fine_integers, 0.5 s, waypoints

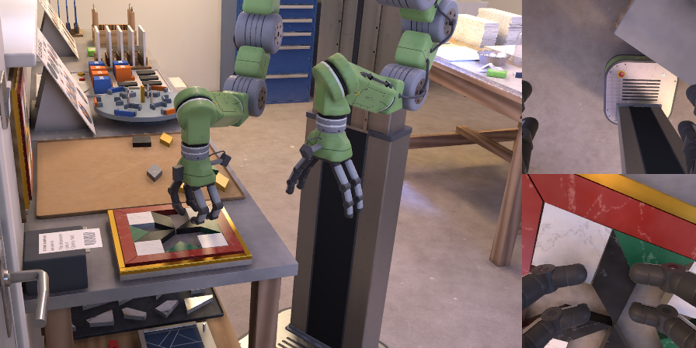R 457 -44 41, 0 0 -100, 16 99 0, 31, tips 19 -24 131, 18 24 131, -18 24 131, -18 -24 130. L 330 206 137, 0 0 -100, 0 -100 0, 126, tips 18 74 147, 18 -74 147, -18 -74 147, -18 74 147. Base. Camera 1304 841 682, -71 -59 -40, -65 76 5
45720,-4401,4062,-2557,-31262,-5,3135,1868,-2376,13100,1842,2359,13075,-1842,2381,13074,-1842,-2388,13034,33006,20578,13696,31407,-1,-32,12610,1842,7401,14657,1842,-7408,14653,-1842,-7408,14653,-1842,7409,14653,0,0,0

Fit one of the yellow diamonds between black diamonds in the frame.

35429,-20349,4618,2327,-31273,90,3525,1868,-2577,13101,1842,2558,13075,-1842,2580,13074,-1842,-2588,13134,32968,20543,13721,31408,-1,-40,12610,1842,7401,14657,1842,-7409,14653,-1842,-7408,14653,-1842,7409,14653,9,2,0
